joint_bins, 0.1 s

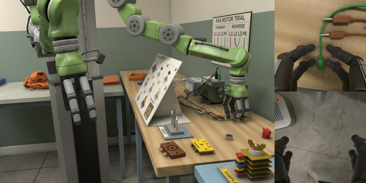R joints 10 -3 70 45 131 140 129, 554 -259 195, 8 6 -100, 98 -20 7, 126, tips 18 -74 147, 18 74 147, -18 74 147, -18 -74 147. L joints 25 33 29 14 27 -92 -16, 578 429 15, 0 0 -100, -95 32 0, 22, tips 19 19 146, 18 -19 146, -18 -19 146, -18 18 147. Torso joints 822. Base. Camera 1106 -469 381, -79 57 -24, 59 81 -4

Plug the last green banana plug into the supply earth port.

128 128 128 128 128 128 128 255 128 128 128 128 128 128 128 128 128 128 128 128 128 128 128 128 128 128 128 25 128 128 128 128 128 128 128 128 128 128 128 128 128 128 128 128
